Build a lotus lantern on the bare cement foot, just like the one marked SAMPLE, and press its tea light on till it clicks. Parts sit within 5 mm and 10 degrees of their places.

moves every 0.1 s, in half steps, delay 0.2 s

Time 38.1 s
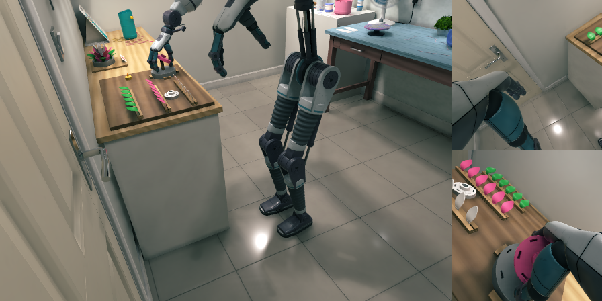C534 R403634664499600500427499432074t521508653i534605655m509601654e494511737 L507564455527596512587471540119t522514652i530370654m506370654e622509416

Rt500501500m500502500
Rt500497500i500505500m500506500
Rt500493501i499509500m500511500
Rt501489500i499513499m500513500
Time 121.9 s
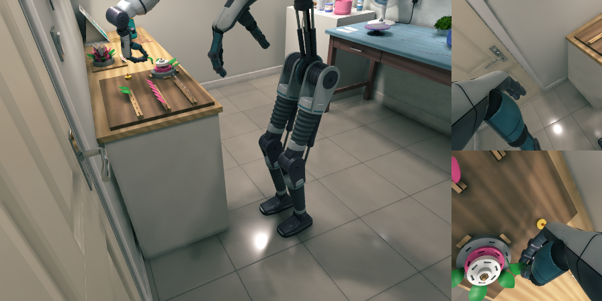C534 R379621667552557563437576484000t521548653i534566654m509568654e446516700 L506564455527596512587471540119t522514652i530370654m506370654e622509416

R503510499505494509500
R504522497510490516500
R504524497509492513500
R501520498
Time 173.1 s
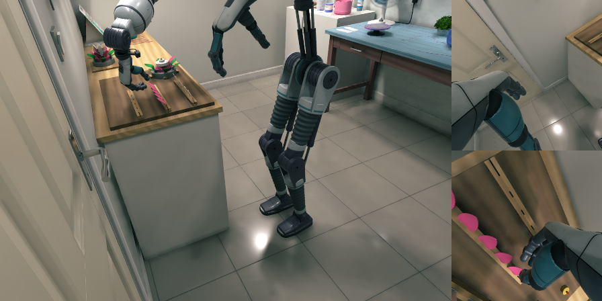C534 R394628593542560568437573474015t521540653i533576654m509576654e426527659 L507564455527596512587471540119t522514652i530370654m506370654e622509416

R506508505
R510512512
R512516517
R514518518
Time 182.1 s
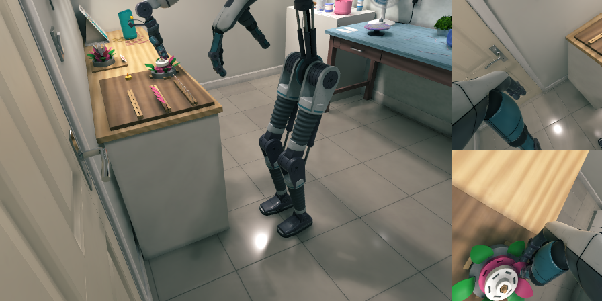C534 R404625681543570444497563577000t521548653i534568654m509565655e477516727 L507564456527596512587471540119t522514652i530370654m506370654e622509416

Rt500504499m500498499
Rt500501500i500499500m500499500
Rt500499500i500501500m500501500
hold
Rt500499500i500501500m500501500
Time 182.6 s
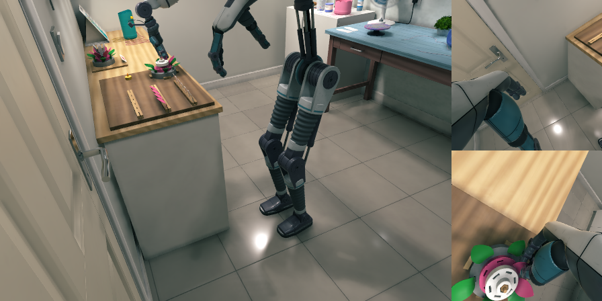C534 R404625680543571444497563577000t521547653i534568654m509565655e477516727 L507564456527596512587471540119t522514652i530370654m506370654e622509415

Ri500502500m500501500
Rt500497500i500503500m500503500
Rt500493500i500507500m500508500
Rt500494500m500509500
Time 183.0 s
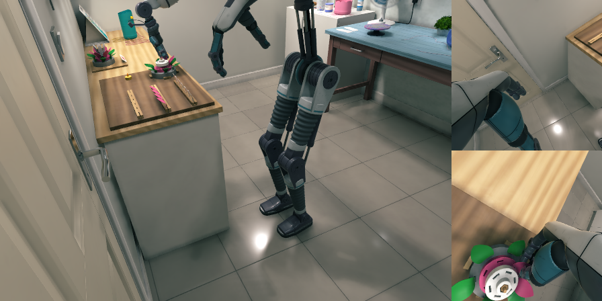C534 R403625680543571444497563577002t521546653i534570654m509567655e477516727 L507564455527596512587471540119t522514652i530370654m506370654e622509416

Ri500503500
Ri500501500
Rt501500500
hold
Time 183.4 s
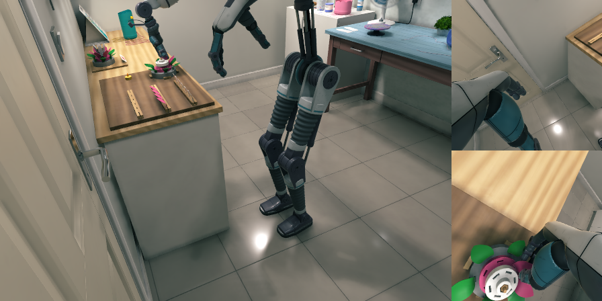C534 R404625680543571444497563577016t521540653i534576654m509576655e477516727 L507564456527596512587471540119t522514652i530370654m506370654e622509416

hold
R498494504
R494488508
R488472516
R484456514500496500500
R484440497498488499500
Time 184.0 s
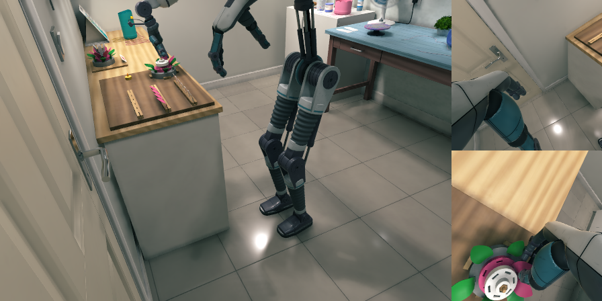C534 R403624682543571444497563577016t521540653i534576654m509576655e477515728 L507564455527596512587471540119t522514652i530370654m506370654e622509416

R487434467498476499500
R491442429498460499500e469494481
R493458396497446496500e448496466
R493476378497438496500
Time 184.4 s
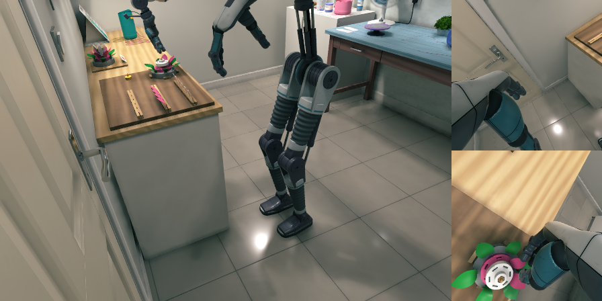C534 R400611679549570449488564576016t521540653i534576654m509576655e476514727 L507564456527596512587471540119t522514652i530370654m506370654e622509416

R495494375498434495500
R494496372495434496500
R496500371495436496500e420506427
R500502373497436496500e421504421
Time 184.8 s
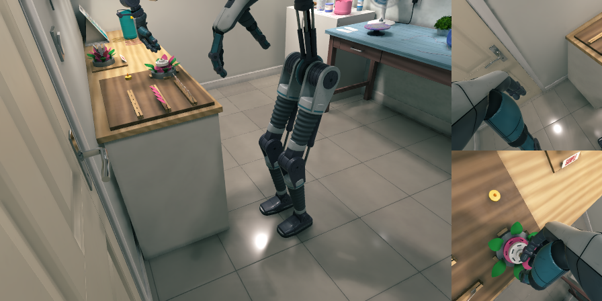C534 R399607655569568475458566562016t521540653i534576654m509576655e461515715 L506564455527596512587471540119t522514652i530370654m506370654e622509415

R501500371500436496500e423506416
R499500370500436496500e427508408
R501502371498434495500e429506403
R501500371498434495500e434504399
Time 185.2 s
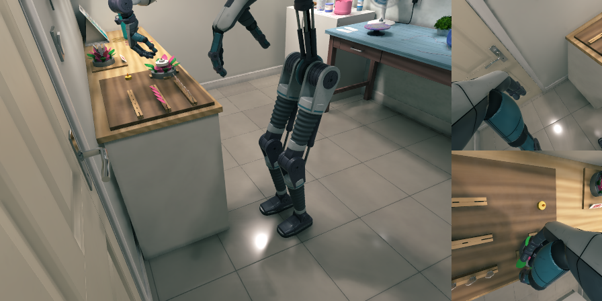C534 R400607630575565508437569536016t521540653i534576654m509576655e444516698 L507564456527596512587471540119t522514652i530370654m506370654e622509415

R504502373500436496500e438506394
R504500373502436496500e445506390
R505504376502438496500e450504389
R507522385502442496500e459510393
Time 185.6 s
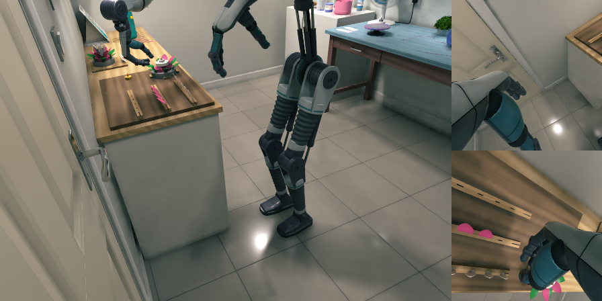C534 R399607605566562542430571504016t521540653i534576654m509576655e431517675 L506564456527596512587471540119t522514652i530370654m506370654e622509415

R506544401501450498500e470520403
R502570432501464498500e482532427
R502590463498480499500e492542449
R501584489498492499500
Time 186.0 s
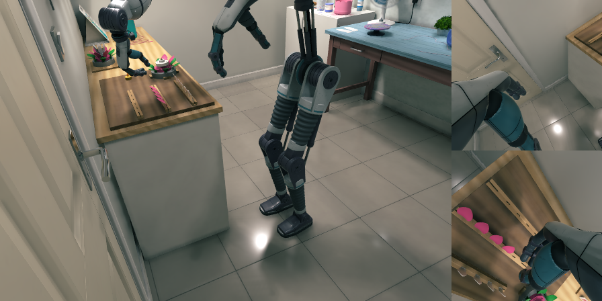C534 R399612583545560566435573478016t521540653i534576654m509576655e424521654 L507564455527596512587471540119t522514652i530370654m506370654e622509415

R498556499
R501528503
R503512504
hold
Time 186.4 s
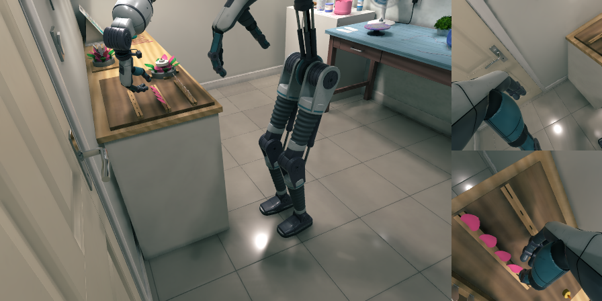C534 R399627580542560569438574474016t521540653i534576654m509576655e424528650 L506564456527596512587471540119t522514652i530370654m506370654e622509416

hold
R501504503
R503508508
R506514514500502500500
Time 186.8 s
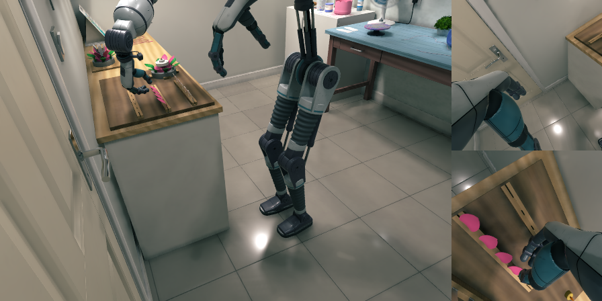C534 R400628581542560568437573474016t521540653i534576654m509576655e424528651 L507564455527596512587471540119t522514652i530370654m506370654e622509416

R511518519
R513520520
R512518517
R510514512
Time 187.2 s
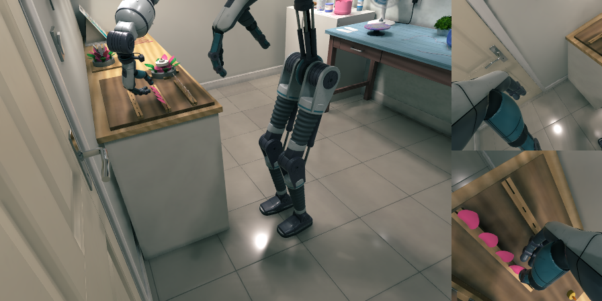C534 R401631584542560568437573474016t521540653i534576654m509576655e425529653 L507564456527596512587471540119t522514652i530370654m506370654e622509415

R505508507
hold
R499500502
Rt500501500i500499500m500497499
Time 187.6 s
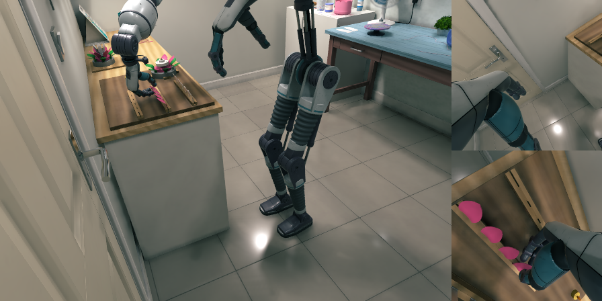C534 R403633586542560568437573474016t521540653i534576654m509576655e425530655 L507564456527596512587471540119t522514652i530370654m506370654e622509416

Rt500505500i500496500m500494499
hold
Rt500504500i500496500m500495500
Rt500504500i500496500m500496500
Rt500504500i500496500m500496500
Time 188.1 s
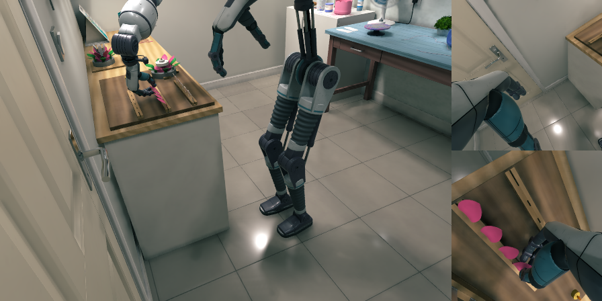C534 R403633586542560568437573474007t522544653i534572654m509571654e425530655 L507564456527596512587471540119t522514652i530370654m506370654e622509415

Rt500504500i500496500m500495500
Rt500505500i500495500m500497500
Rt500502500i499500500m500500499
Rt500505498i499499499m500499499
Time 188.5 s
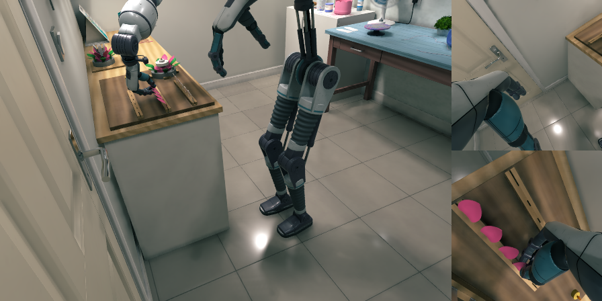C534 R403633586542560568437573474000t522547654i534568655m509566655e425530655 L507564456527596512587471540119t522514652i530370654m506370654e622509415

Rt500506498
Rt500507498i500496499m500496499
hold
hold
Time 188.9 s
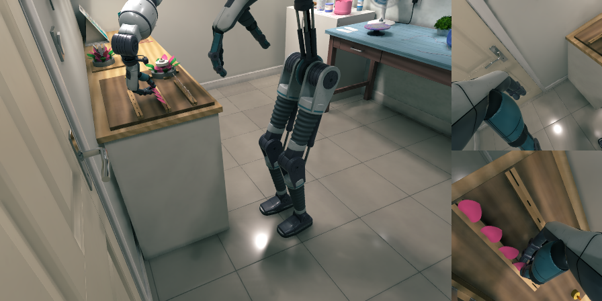C534 R403633586542560568437573474000t522549653i533568654m509566654e425530655 L507564456527596512587471540119t522514652i530370654m506370654e622509415

hold
R500496500
R500492500
R500488500
R500484500
R500472500
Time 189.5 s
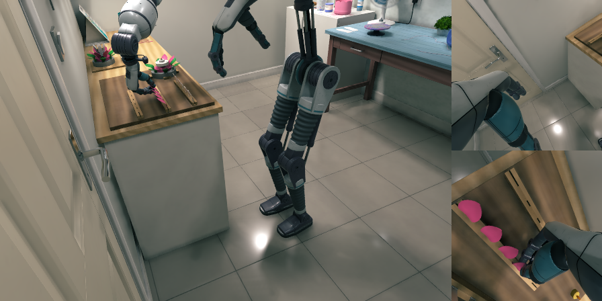C534 R403632586542560568437573474000t521548654i534567655m509566655e425530655 L507564455527596512587471540119t522514652i530370654m506370654e622509415

R500458500e498474508
R500440500e497466510
R500430500e498464513
R500436500
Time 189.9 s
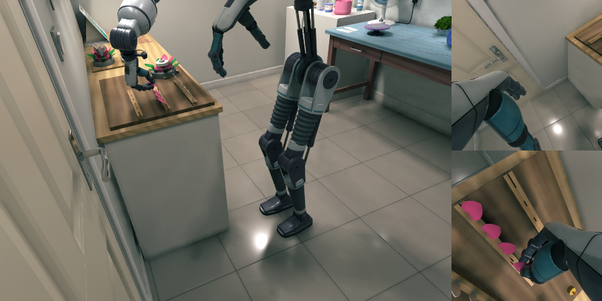C534 R403625586542560568437573474000t521549654i534567655m509566655e425525657 L506564456527596512587471540119t522514652i530370654m506370654e622509416

R500452500
R500474500
hold
hold
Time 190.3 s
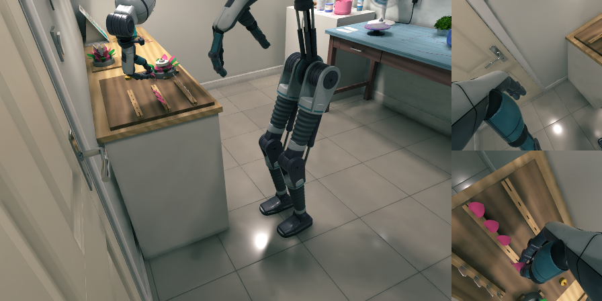C534 R403613586542560568437573474000t521549654i534567655m509566655e425520660 L507564456527596512587471540119t522514652i530370654m506370654e622509416

hold
R497490514500504500500
R494480535497510501500t501507498i499498499
R486470569495522502500
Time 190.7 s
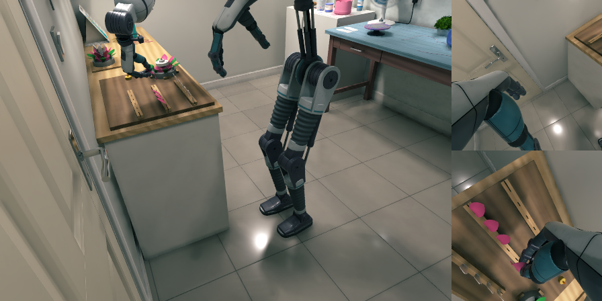C534 R403613586542560568437573474000t521549654i534567655m509566655e426520660 L507564455527596512587471540119t522514652i530370654m506370654e622509416

R482472600495530502500e536480595
R478480623492536503500e547480608
R474490630492540503500e556488612
R474494634491542505500e563494609
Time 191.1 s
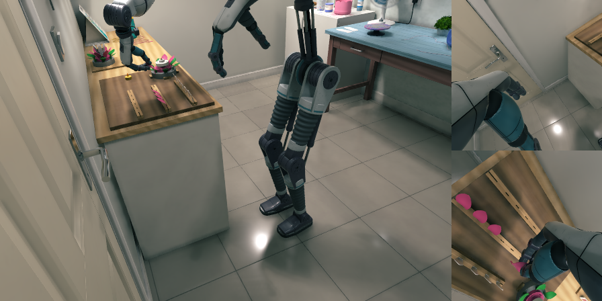C534 R400607601552563558432572483000t522549654i533567654m509566655e432517679 L507564455527596512587471540119t522514652i530370654m506370654e622509416

R477500633491540505500e564494601
R475496633493540505500
R477500633495540506500
R479500634495540506500
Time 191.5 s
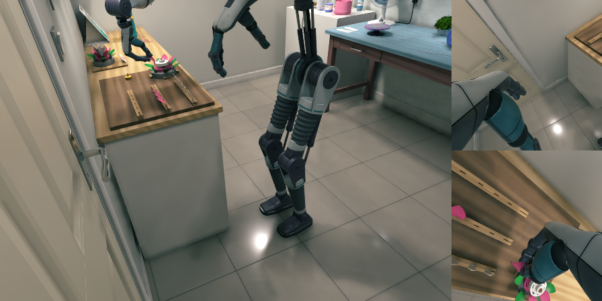C534 R395607628564568536427569499000t522549654i533567654m509566655e446515700 L506564456527596512587471540119t522514652i530370654m506370654e622509416

R479500634494540508500
R479500634494540508500
R478504632496540509500
R483518616496534507500e549492542
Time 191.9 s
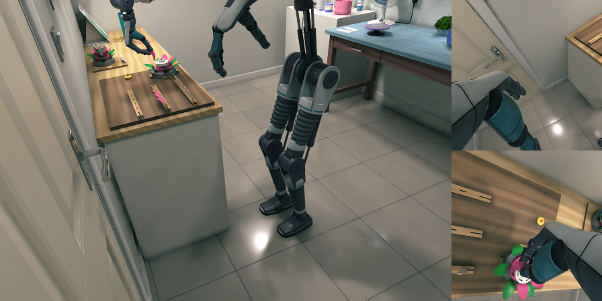C534 R391607655568572513427566517000t522549654i533567654m509566655e460515715 L507564456527596512587471540119t522514652i530370654m506370654e622509416

R486532596497528505500e533494527
R491538560500518504500
R494534530500510504500
R497522510
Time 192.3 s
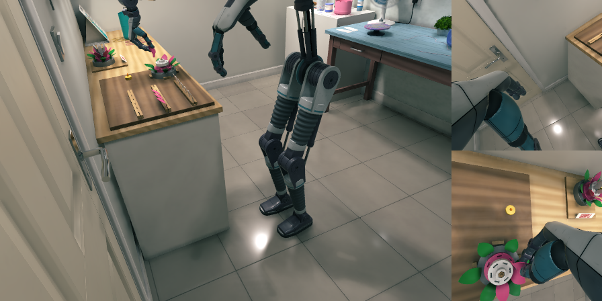C534 R388611677566575495430563533000t522549654i533567654m509566655e467514721 L507564456527596512587471540119t522514652i530370654m506370654e622509415

hold
hold
hold
R510506489500496500500
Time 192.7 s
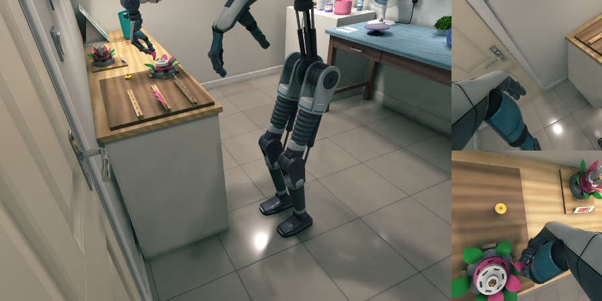C534 R387615679564576494430562535000t522549654i533567654m509566655e468515721 L507564455527596512587471540119t522514652i530370654m506370654e622509415

R518512482498492499500
R519514480
R514514485
R509516491
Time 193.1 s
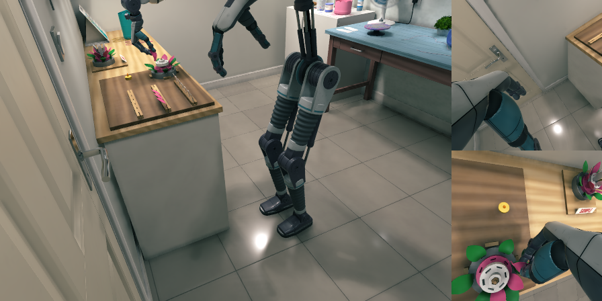C534 R389617677565576496429563532000t522549654i533567654m509566655e468515722 L507564456527596512587471540119t522514652i530370654m506370654e622509415

R504520497
R500516500
R500512500
R502508501
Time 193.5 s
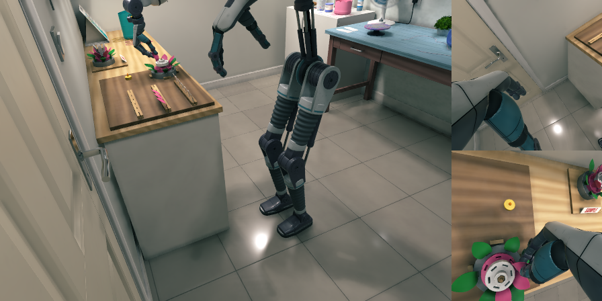C534 R391620675565576496429563532000t522549654i533567654m509566655e467516721 L507564455527596512587471540119t522514652i530370654m506370654e622509415

R503506504
R503506504
R501506503
R497506496507500495500
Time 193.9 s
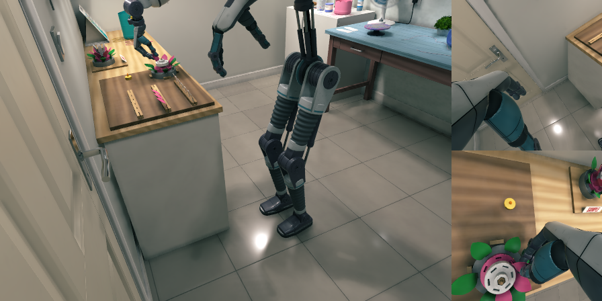C534 R391622676565576496429563532000t522549654i533567654m509566655e467516721 L507564455527596512587471540119t522514652i530370654m506370654e622509415

R494508490514500489500
R491512487518500486500
R490514488518500486500
R492512489513498491500
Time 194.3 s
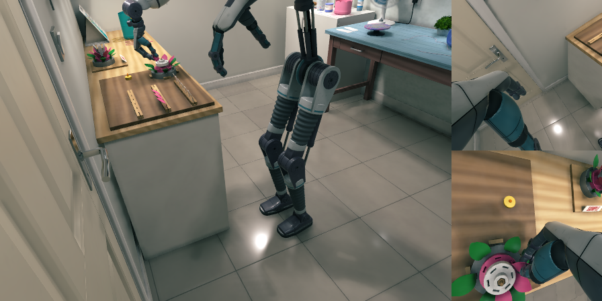C534 R391623675568573500432564536000t522549654i533567654m509566655e462518717 L507564456527596512587471540119t522514652i530370654m506370654e622509415

R496510494510498494500
R499504497
hold
hold
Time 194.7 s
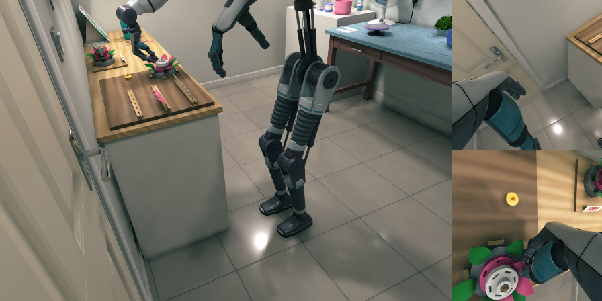C534 R390625674573568506436565541000t522549654i533567654m509566655e457519712 L506564455527596512587471540119t522514652i530370654m506370654e622509415

hold
Rt501505499i500499500
Rt500502500m500499500
Rt500499500i500500499m500501500
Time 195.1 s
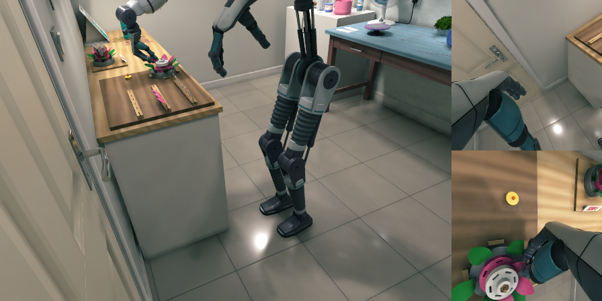C534 R390625674573568507436565541000t522549654i533568655m509566655e457519711 L507564456527596512587471540119t522514652i530370654m506370654e622509415

Ri500501500
Rt500499500i500501500m500501500
Rt500499500i500502500m500501500
Rt500497500i500503500m500503500
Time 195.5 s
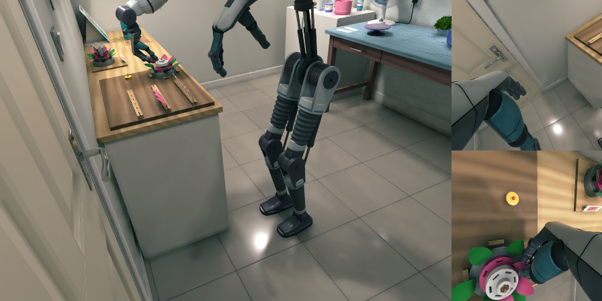C534 R390625674573568507436565541000t522547654i534569655m509567655e457519712 L507564456527596512587471540119t522514652i530370654m506370654e622509415

Rt500494500i500506500m500508500
Rt500493499i500506500
Rm500505500
Rt500498500
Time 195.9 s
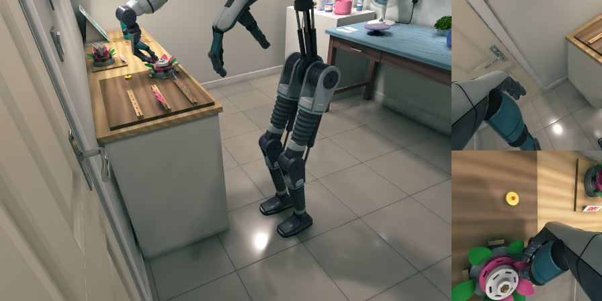C534 R390625674573568507436565541010t522543654i534573655m509573655e457519712 L507564455527596512587471540119t522514652i530370654m506370654e622509415

hold
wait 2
R496496500
R487488498
R479470497
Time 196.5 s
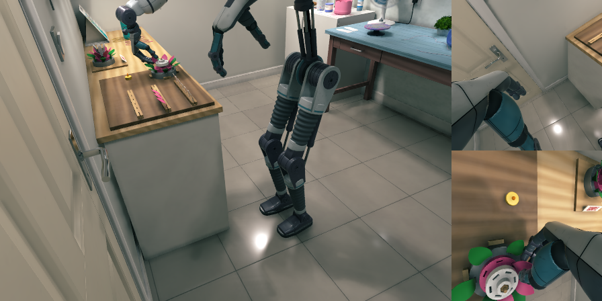C534 R389625674573568507436565541016t522540654i534576654m509576655e456519711 L507564456527596512587471540119t522514652i530370654m506370654e622509415

R476452490
R483436472500494500500e491480491
R495432446501486498500
R508442410499476497500
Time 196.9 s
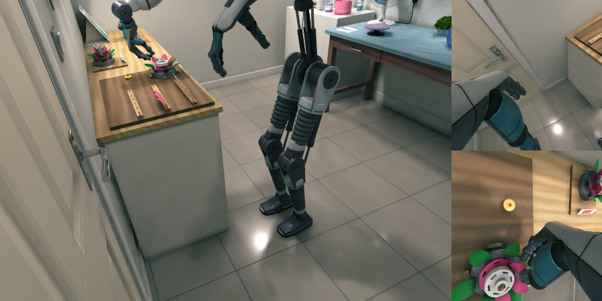C534 R385616671573568507435565540016t522540654i534576654m509576655e455517710 L506564456527596512587471540119t522514652i530370654m506370654e622509415

R521464385500470496500
R526480366501464494500e457498452
R526492361499464493500e449498440
R528502360499464493500e447502432
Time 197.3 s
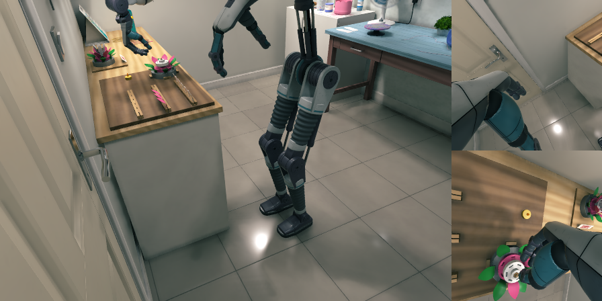C534 R388607650571567522430566526016t522540654i534576654m509576655e449515704 L507564456527596512587471540119t522514652i530370654m506370654e622509415

R528500360498464495500e445504426
R531500359500464496500e445506417
R531500359500464496500e446506411
R528498360500464496500e449506404
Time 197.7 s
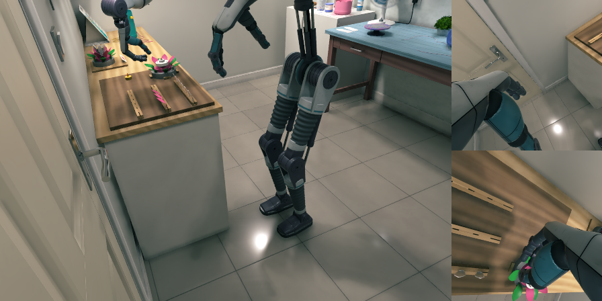C534 R394607622565564541428569507016t522540654i534576654m509576655e438516689 L507564456527595512587470540119t522514652i530370654m506370654e622509415

R530504361501464494500e451508396
R530502361500464496500e455508391
R529504363500464496500e460508387
R529520374500468496500e468516388
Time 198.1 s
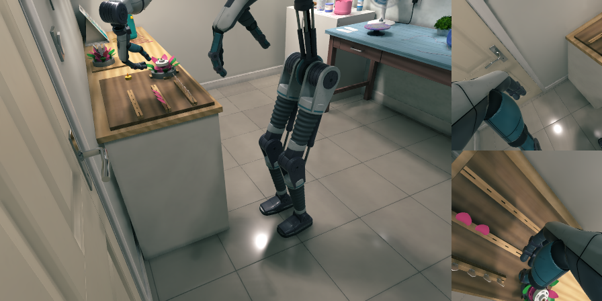C534 R400607593554562557431571488016t522540654i534576654m509576655e428517667 L506564455527596512587471540119t522514652i530370654m506370654e622509415

R524540392500472496500e477524397
R516570426501480498500
R510592458500488500500
R503584484
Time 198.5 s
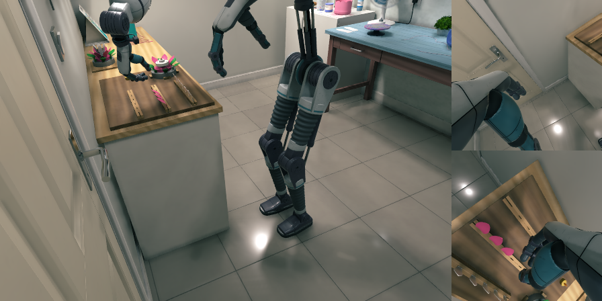C534 R404615571543560568437574476016t522540654i534576654m509576655e422522645 L507564455527596512587471540119t522514652i530370654m506370654e622509415

R501558498
R498530504
hold
hold
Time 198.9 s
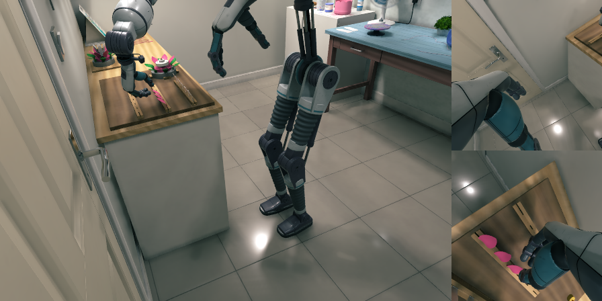C534 R404628569542560568437574474016t522540654i534576654m509576655e423529641 L506564456527596512587471540119t522514652i530370654m506370654e622509416

hold
R504506502
R506510505
R510514512
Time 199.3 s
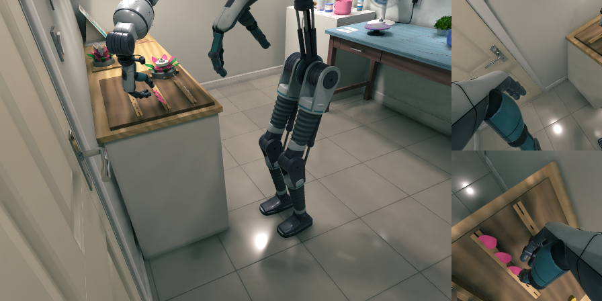C534 R405628569542560568437573474016t522540654i534576654m509576655e423530642 L507564455527596512587471540119t522514652i530370654m506370654e622509416

R512518517e501500512
R513520520
R511516519
R509512513
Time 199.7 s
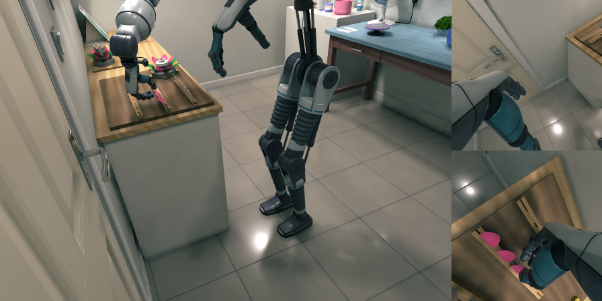C534 R407632572542560568437573474016t522540654i534576654m509576655e423530644 L507564456527596512587471540119t522514652i530370654m506370654e622509415

R505508507
R503504504
hold
Rt500504499i500499500m500497499
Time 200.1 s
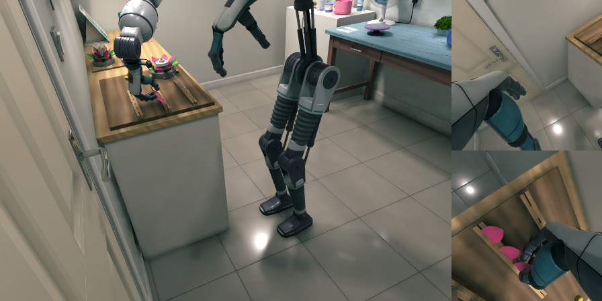C534 R408634574542560568437573474016t522540654i534576654m509576655e424531646 L507564456527596512587471540119t522514652i530370654m506370654e622509416

Rt500507499i500495500m500494499
Rt500506500m500495500
Rt500504500i500495500m500496500
Rt500503500i500495500m500495500
Rt500504500i500495500m500495500
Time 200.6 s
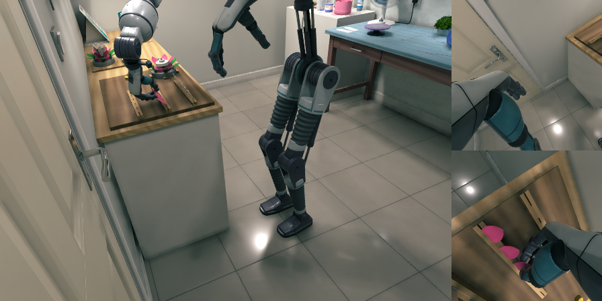C534 R408633574542560568437573474005t522546653i534572655m509570654e424531646 L507564456527596512587471540119t522514652i530370654m506370654e622509415

Rt500504500i500495500m500496500
Rt500501500i500499500m499500500
Rt500504498i499498499m499499499
Rt500506497m499498498
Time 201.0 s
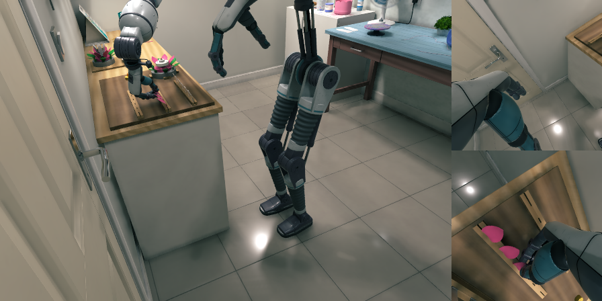C534 R408633574542560568437573474000t522548654i534567655m510566655e424531646 L507564455527596512587471540119t522514652i530370654m506370654e622509415

Rt500507498i499497499m500496499
hold
R500496500
R500492500i500497499
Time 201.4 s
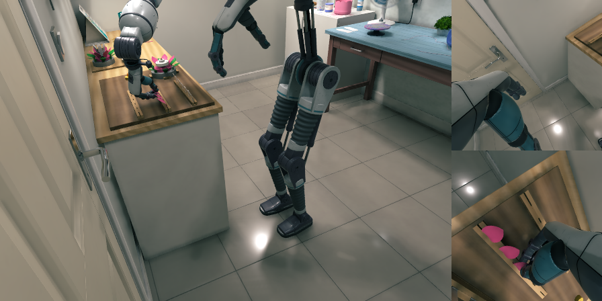C534 R408633574542560568437573474000t521549653i533567655m509566655e424531646 L507564456527596512587471540119t522514652i530370654m506370654e622509415

R498488499m500497498
R498484499
R500472500
R500458500
